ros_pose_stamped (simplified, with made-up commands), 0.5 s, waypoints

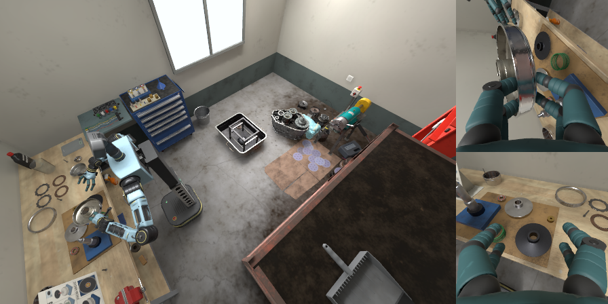R 476 -212 1122, 78 32 -54, 37 -93 0, 95, tips 18 -56 131, 19 55 131, -19 55 131, -19 -55 131. L 420 124 1170, 45 -74 -50, -30 40 -86, 0, tips 19 9 126, 19 -5 126, -19 -6 126, -19 7 126. Base. Camera -240 890 2365, -27 -47 -84, -82 57 -5
right_pose: {position: {x: 0.4758, y: -0.2123, z: 1.1220}, orientation: {x: -0.860, y: -0.167, z: -0.473, w: 0.091}}
right_gripper: {position: 0.0948}
right_thumb: {thumb_x: 0.0183, thumb_y: -0.0557, thumb_z: 0.1313}
right_index: {index_x: 0.0186, index_y: 0.0553, index_z: 0.1313}
right_middle: {middle_x: -0.0186, middle_y: 0.0552, middle_z: 0.1312}
right_ring: {ring_x: -0.0186, ring_y: -0.0552, ring_z: 0.1312}
left_pose: {position: {x: 0.4204, y: 0.1243, z: 1.1697}, orientation: {x: -0.255, y: 0.828, z: -0.483, w: 0.125}}
left_gripper: {position: 0.0000}
left_thumb: {thumb_x: 0.0187, thumb_y: 0.0088, thumb_z: 0.1259}
left_index: {index_x: 0.0186, index_y: -0.0052, index_z: 0.1258}
left_middle: {middle_x: -0.0186, middle_y: -0.0063, middle_z: 0.1259}
left_ring: {ring_x: -0.0186, ring_y: 0.0075, ring_z: 0.1261}
base: {forward: 0.0000, left: 0.0000, turn_left: 0.000}

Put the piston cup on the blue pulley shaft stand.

right_pose: {position: {x: 0.4731, y: -0.2123, z: 1.1232}, orientation: {x: -0.860, y: -0.167, z: -0.474, w: 0.091}}
right_gripper: {position: 0.0951}
right_thumb: {thumb_x: 0.0184, thumb_y: -0.0552, thumb_z: 0.1314}
right_index: {index_x: 0.0186, index_y: 0.0556, index_z: 0.1312}
right_middle: {middle_x: -0.0186, middle_y: 0.0555, middle_z: 0.1311}
right_ring: {ring_x: -0.0186, ring_y: -0.0555, ring_z: 0.1311}
left_pose: {position: {x: 0.4175, y: 0.1234, z: 1.1725}, orientation: {x: -0.252, y: 0.823, z: -0.492, w: 0.130}}
left_thumb: {thumb_x: 0.0186, thumb_y: -0.0170, thumb_z: 0.1062}
left_index: {index_x: 0.0196, index_y: 0.0209, index_z: 0.1087}
left_middle: {middle_x: -0.0176, middle_y: 0.0218, middle_z: 0.1079}
left_ring: {ring_x: -0.0186, ring_y: -0.0305, ring_z: 0.0812}
base: {forward: 0.0193, left: 0.0004, turn_left: 0.029}
